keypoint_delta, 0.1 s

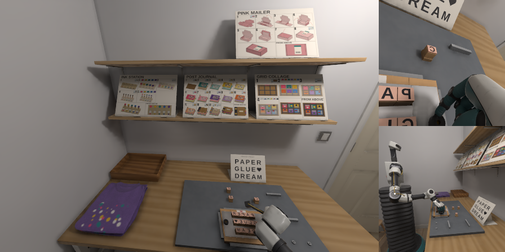R 383 700 410, 1 100 1, 62 -2 78, 7, tips 12 32 123, 19 63 125, 6 45 62, -10 43 56, -22 42 51. Base. Camera 757, 0 37 93, 100 0 0

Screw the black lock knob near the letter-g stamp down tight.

R500502499503501507497501493t517530486i501472487m500500500r500500500l500500500 B500500500
